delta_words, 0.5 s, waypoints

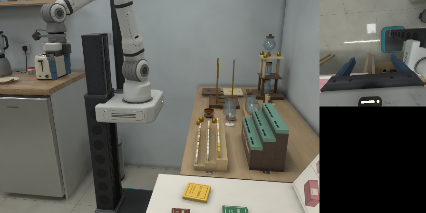R -389 210 1095, 0 100 0, 15 0 99, 102. Base. Camera 577, -1 31 95, 100 3 0

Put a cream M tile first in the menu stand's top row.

R right 112 down 22 near 17 ccw 18 close 67 B500500500
